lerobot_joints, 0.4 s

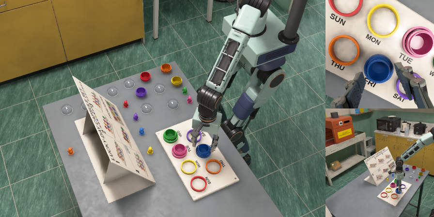R joints -52 51 -16 88 18 44 -16, 448 369 866, -1 0 -100, 71 -70 0, 59. Torso joints 399. Base. Camera 955 1077 2160, -26 -57 -78, -90 43 0
{"j1.pos": -52.0, "j2.pos": 50.7, "j3.pos": -15.7, "j4.pos": 87.8, "j5.pos": 17.9, "j6.pos": 44.3, "j7.pos": -16.3, "grip.pos": 43, "t1.pos": 398.7, "forward.pos": 0.0, "left.pos": 0.0, "turn_left.pos": 0.0}

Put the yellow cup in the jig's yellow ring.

{"j1.pos": -47.8, "j2.pos": 41.7, "j3.pos": -16.1, "j4.pos": 103.1, "j5.pos": 17.3, "j6.pos": 38.2, "j7.pos": -20.5, "grip.pos": 49, "t1.pos": 398.6, "forward.pos": 0.0, "left.pos": -0.2, "turn_left.pos": 0.0}
